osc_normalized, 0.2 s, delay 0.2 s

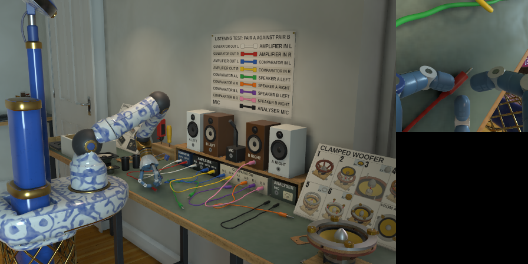R 412 79 21, -12 -57 -81, -93 -22 29, 20, tips 0 -18 133, 16 10 132, -16 9 132. Base. Camera -594 -1432 642, 63 75 -20, 77 -64 0

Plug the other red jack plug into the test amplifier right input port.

[0.001, 0.001, -0.027, 0.000, 0.000, 0.000, 0.71, 0.000, 0.000, 0.000, 0.000, 0.000, 0.000, 0.000, 0.000, 0.000, 0.000, 0.000, 0.000]
